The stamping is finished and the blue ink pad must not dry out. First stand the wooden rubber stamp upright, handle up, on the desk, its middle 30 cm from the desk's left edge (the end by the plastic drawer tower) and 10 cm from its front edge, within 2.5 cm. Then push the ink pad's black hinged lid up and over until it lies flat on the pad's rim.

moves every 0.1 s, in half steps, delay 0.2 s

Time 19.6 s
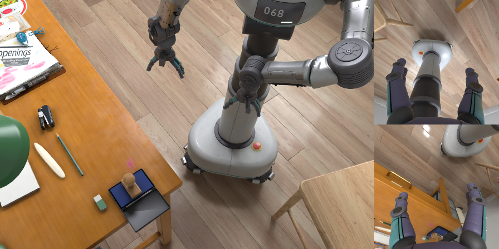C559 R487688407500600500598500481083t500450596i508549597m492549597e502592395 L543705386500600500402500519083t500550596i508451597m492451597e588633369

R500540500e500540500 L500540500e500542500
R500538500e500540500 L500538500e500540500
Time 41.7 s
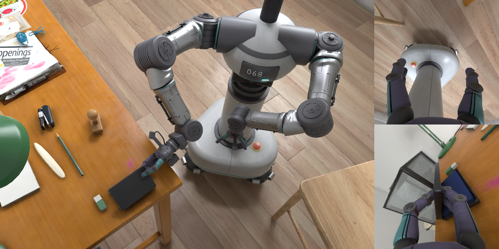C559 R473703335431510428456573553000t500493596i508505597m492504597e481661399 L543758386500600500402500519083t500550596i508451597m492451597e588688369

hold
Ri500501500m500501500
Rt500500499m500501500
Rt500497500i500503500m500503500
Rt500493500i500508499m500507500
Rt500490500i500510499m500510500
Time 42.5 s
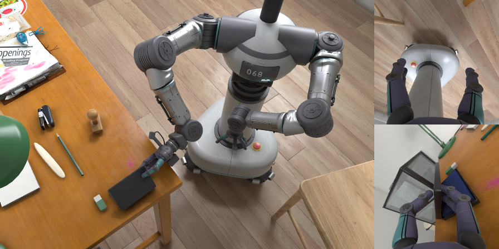C559 R473704335431510428456572553011t500488596i508510597m492509597e481661399 L543758386500600500402500519083t500550596i508451597m492451597e588688369

hold
R500500500502500501500
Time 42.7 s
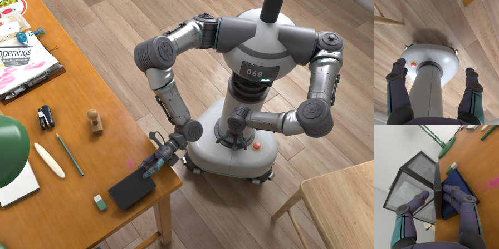C559 R473704335431510428456572553021t500483596i508515597m492515597e481661399 L543758386500600500402500519083t500550596i508451597m492451597e588688369

R498498503508498503500
R494496508515494503500
R490496510524492505500
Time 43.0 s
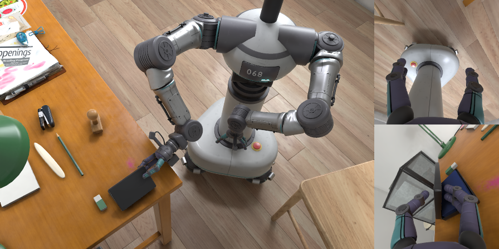C559 R473704335431510428455572553022t500483596i508516597m492516597e481661399 L543758386500600500402500519083t500550596i508451597m492451597e588688369

R489496512532492506500
R489500512536492509500
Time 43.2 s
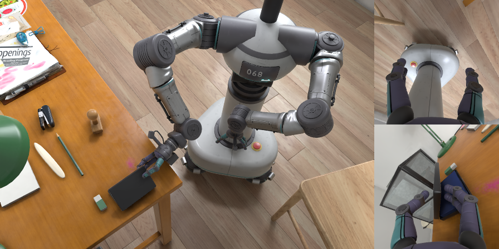C559 R473703335432513428453568556022t500483596i508516597m492516597e480659400 L543758386500600500402500519083t500550596i508451597m492451597e588688369

R489504512537494510500
R487506511536494512500
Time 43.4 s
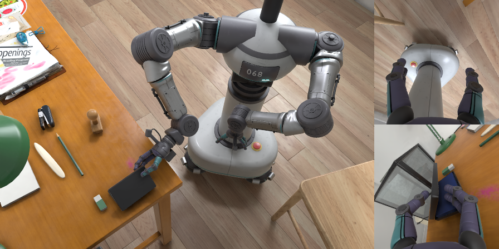C559 R472703337434520427450560562022t500483596i508517597m492516597e479657403 L543758386500600500402500519083t500550596i508451597m492451597e588688369

R487506511536494512500
R488508509535494510500
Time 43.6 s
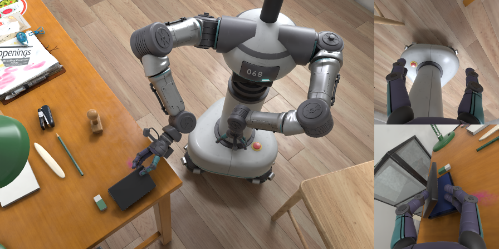C559 R470704338435528429446549568022t500483596i508517597m492516597e479654404 L543758386500600500402500519083t500550596i508451597m492451597e588688369

R490508507532494511500
R492508507526496509500
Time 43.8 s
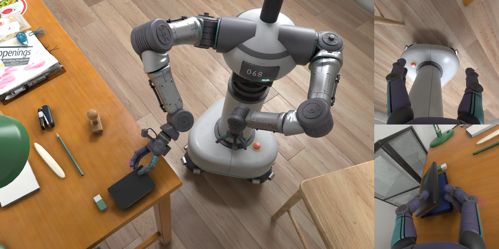C559 R469705339435534432442537573022t500483596i508517597m492516597e479652405 L543758386500600500402500519083t500550596i508451597m492451597e588688369

R492510507522498507500
R494510505519498504500
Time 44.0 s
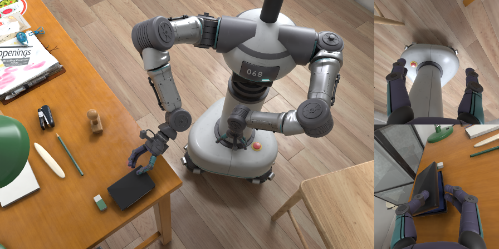C559 R468706340436540435439525575022t500483596i508517597m492516597e480651406 L543758386500600500402500519083t500550596i508451597m492451597e588688369

R495510504518500503500
R496510502515500503500
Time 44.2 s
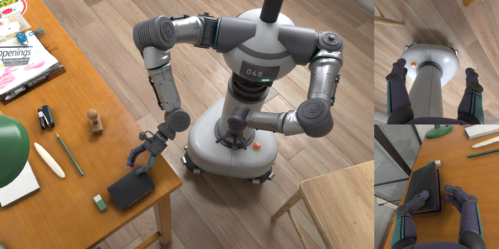C559 R467707341435544438438517577022t500483596i508517597m492516597e481650406 L543758386500600500402500519083t500550596i508451597m492451597e588688369

R496512502515500503500
R496516502510500503500
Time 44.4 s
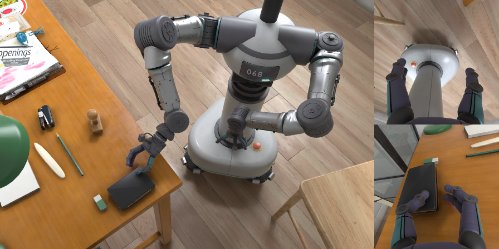C559 R466708341435547441438511577022t500483596i508517597m492516597e482650405 L543758386500600500402500519083t500550596i508451597m492451597e588688369

R497518500
hold
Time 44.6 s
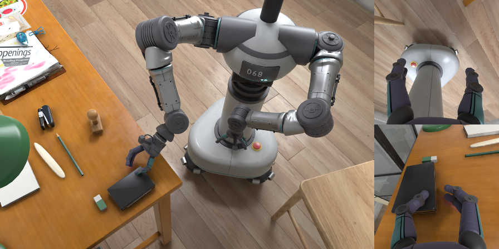C559 R466709341434549443437506578023t500482596i508517597m492516597e482650404 L543758386500600500402500519083t500550596i508451597m492451597e588688369

hold
R499504502
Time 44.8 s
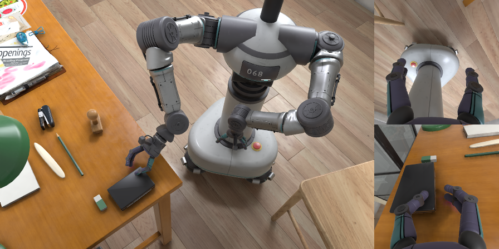C559 R466709341433548443437505578023t500482596i508517597m492516597e483650404 L543758386500600500402500519083t500550596i508451597m492451597e588688369

R499488502t500502500
R505466506t500502500
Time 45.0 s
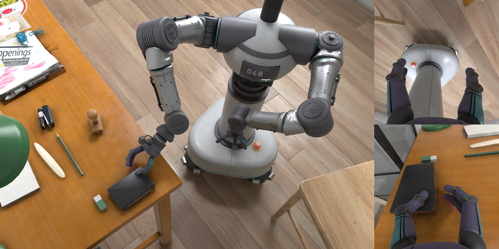C559 R466709341434548443437505578023t500482596i508517597m492516597e483650404 L543758386500600500402500519083t500550596i508451597m492451597e588688369

R518448516t500501500
R536450529
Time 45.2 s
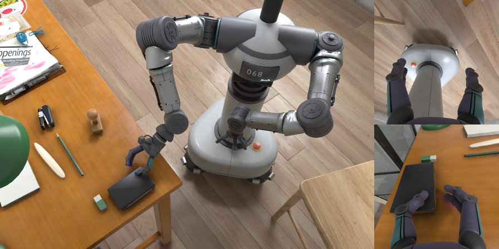C559 R466708341434550444437505578023t500483596i508517597m492516597e483649405 L543759386500600500402500519083t500550596i508451597m492451597e588688369

R548462540t500499500
R544472538
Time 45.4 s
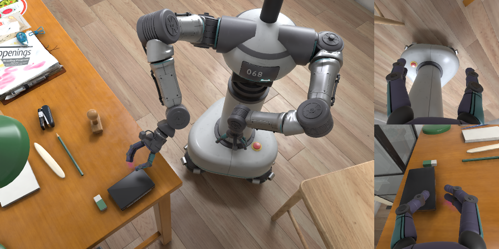C559 R468703343434550444437504578022t500484596i508517597m492516597e484645408 L543758386500600500402500519083t500550596i508451597m492451597e588688369

R534482528
R519490514
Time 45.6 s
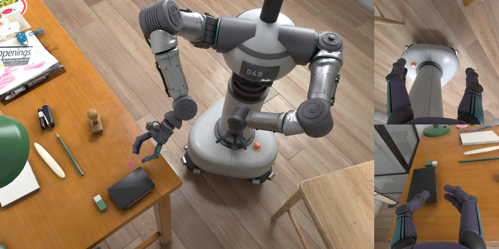C559 R473698347434550444437504578022t500483596i508517597m492516597e485641411 L543758386500600500402500519083t500550596i508451597m492451597e588688369

hold
hold
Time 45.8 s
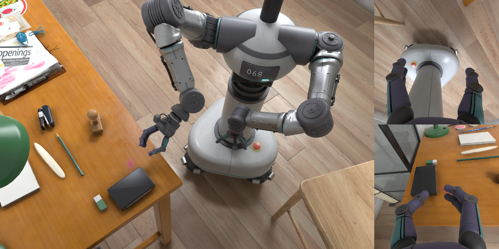C559 R477696350434550444437504578022t500483596i508517597m492516597e487639413 L543758386500600500402500519083t500550596i508451597m492451597e588688369

hold
hold
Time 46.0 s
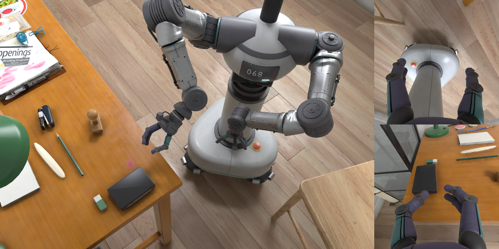C559 R478696351434550444437504578023t500483596i508517597m492516597e487638413 L543758386500600500402500519083t500550596i508451597m492451597e588688369

hold
hold
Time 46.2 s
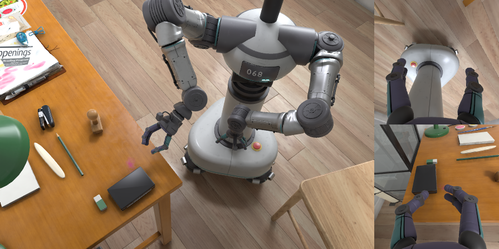C559 R477696351434550444437504578023t500483596i508517597m492516597e487639413 L543758386500600500402500519083t500550596i508451597m492451597e588688369

hold
hold
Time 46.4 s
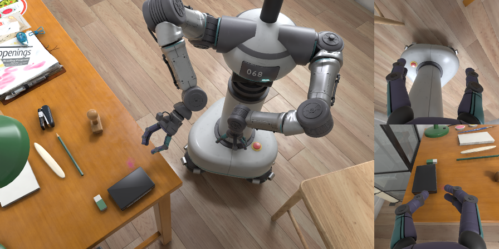C559 R477696351434550444437504578023t500483596i508517597m492516597e487639413 L543758386500600500402500519083t500550596i508451597m492451597e588688369

hold
hold
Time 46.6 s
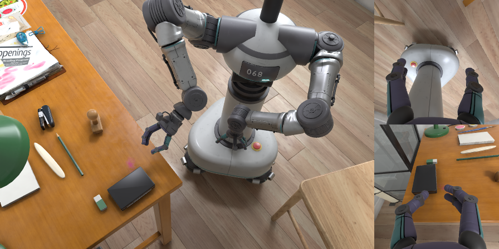C559 R477696351434550444437504578023t500483596i508517597m492516597e487639413 L543758386500600500402500519083t500550596i508451597m492451597e588688369

done
